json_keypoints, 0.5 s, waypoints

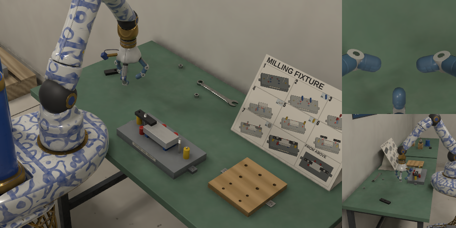R 457 158 97, 1 -2 -100, 84 55 0, 48, tips 0 -32 133, 27 16 132, -27 16 132. Base. Camera -595 -1168 1196, 56 58 -60, 74 -67 4
{"arm": {"points": [456.4, 159.8, 217.2, 428.9, 139.1, 97.4, 485.4, 176.1, 97.1], "thumb": [0.0, -32.4, 132.8], "index": [27.1, 16.2, 132.5], "middle": [-27.0, 15.8, 132.2]}, "base": [0.0, 0.0, 0.000]}

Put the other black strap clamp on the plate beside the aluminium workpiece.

{"arm": {"points": [528.3, 333.1, 188.5, 513.6, 302.7, 68.5, 542.9, 364.0, 68.6], "thumb": [0.0, -32.3, 132.8], "index": [27.4, 16.2, 132.6], "middle": [-26.9, 16.6, 132.1]}}
